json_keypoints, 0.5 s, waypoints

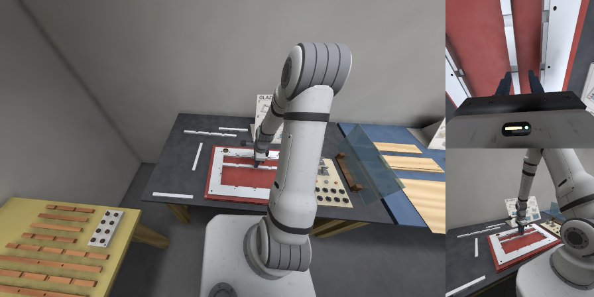R 464 -20 51, 0 0 -100, 100 -6 0, 36. Base. Camera -2 151 739, 63 2 -78, 3 -100 0
{"arm": {"points": [464.0, -20.4, 170.8, 436.3, -18.0, 50.8, 492.5, -21.6, 50.9]}, "base": [0.0, 0.0, 0.000]}

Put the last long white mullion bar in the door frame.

{"arm": {"points": [604.5, 118.6, 178.0, 575.8, 120.7, 58.1, 631.9, 115.8, 57.8]}, "base": [-0.1, 0.0, 0.000]}
